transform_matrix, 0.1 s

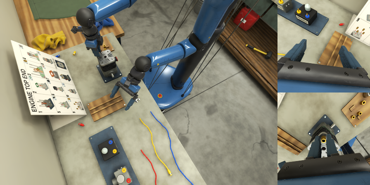R 562 166 172, 0 0 -100, -19 -98 0, 19. L 449 445 127, 54 55 -65, 71 -70 0, 94. Base. Camera 398 713 853, -6 -39 -92, -100 8 3
right matrix: 0.982 -0.190 -0.002 0.562 -0.190 -0.982 0.001 0.166 -0.002 -0.001 -1.000 0.172; gripper: 0.019
left matrix: 0.453 0.713 0.535 0.449 0.459 -0.701 0.545 0.445 0.764 -0.001 -0.645 0.127; gripper: 0.094
base: 0.000 0.000 0.000

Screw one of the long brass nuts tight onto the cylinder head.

right matrix: 0.982 -0.191 -0.002 0.562 -0.191 -0.982 0.001 0.166 -0.002 -0.001 -1.000 0.173; gripper: 0.008
